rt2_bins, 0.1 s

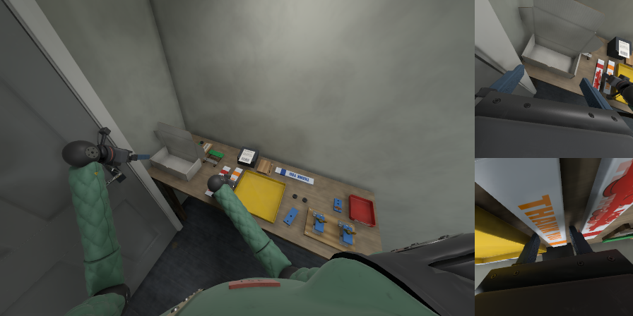R 696 -107 18, 51 -43 -74, 65 76 0, 58. L 735 318 309, 63 -34 -69, -48 -88 0, 110. Base. Head -13 46. Camera 139 -15 816, 67 -16 -72, -22 -97 0

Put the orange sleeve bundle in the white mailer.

0 128 128 128 127 126 128 155 128 128 128 128 128 128 0 128 128 128 128 128
